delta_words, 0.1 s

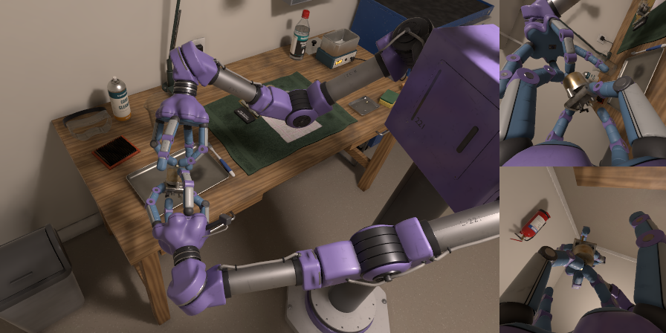R -118 700 606, -4 67 -74, 98 -10 -14, 3, tips 0 -11 164, 116 0 177, 0 12 164, -116 0 177. L -118 739 557, -26 0 96, 91 32 25, 38, tips 0 27 176, 60 0 179, -3 -30 178, -59 0 178. Camera 993, 8 75 66, 99 -10 0

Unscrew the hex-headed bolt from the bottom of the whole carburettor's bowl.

R tipaway 1 ccw 16 tipleft 18 close 3t500524477i500500500m500466464r500500500 L up 1 away 1 close 15t500472484i500500500m502552456r500500500
